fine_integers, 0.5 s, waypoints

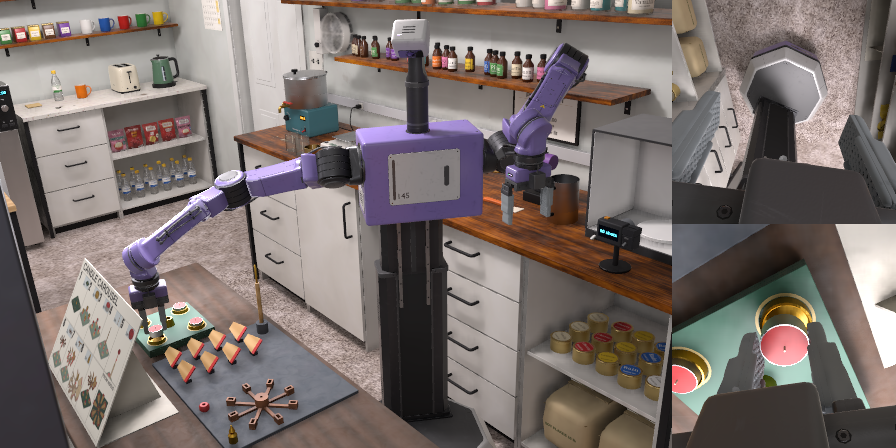R 261 -765 68, -1 0 -100, 23 -97 0, 36. L 424 183 357, 0 0 -100, 25 -97 0, 94. Base. Camera 1908 -370 987, -92 6 -38, 9 99 -7
26111,-76459,6837,-31177,-3554,168,3587,42376,18329,35733,-31167,-3937,50,9400,0,0,0

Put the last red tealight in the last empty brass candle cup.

26158,-76658,4742,-31186,-3543,150,3181,42398,18330,35729,-31167,-3937,53,9400,2,0,-2
